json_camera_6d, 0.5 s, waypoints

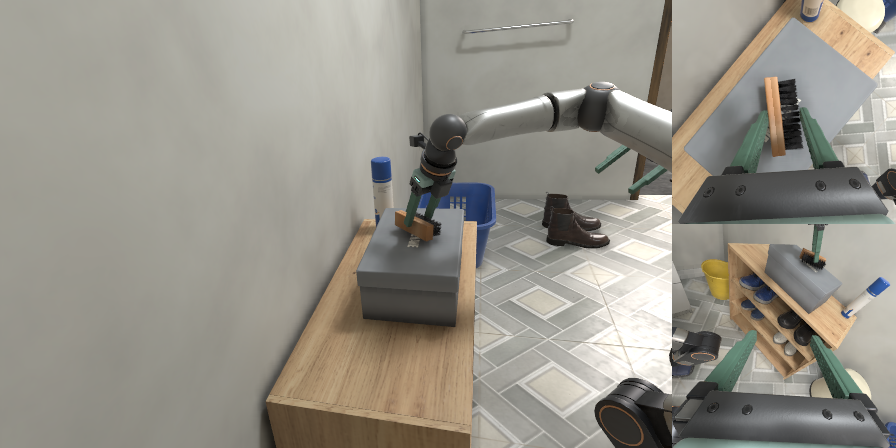R 646 -106 1028, -78 62 6, -41 -59 70, 80. L 184 -15 993, -10 67 73, 87 -29 39, 45. Camera 586, -11 -90 -42
{"right": {"position": [0.646, -0.106, 1.028], "rotation": [-0.469, -0.522, -0.713, -0.408, -0.587, 0.699], "gripper": 0.080}, "left": {"position": [0.184, -0.015, 0.993], "rotation": [-0.474, -0.680, 0.559, 0.875, -0.293, 0.386], "gripper": 0.045}}

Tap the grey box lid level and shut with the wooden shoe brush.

{"right": {"position": [0.646, -0.106, 1.028], "rotation": [-0.469, -0.522, -0.713, -0.408, -0.588, 0.699], "gripper": 0.080}, "left": {"position": [0.185, -0.003, 0.998], "rotation": [-0.474, -0.680, 0.559, 0.875, -0.293, 0.386], "gripper": 0.036}}
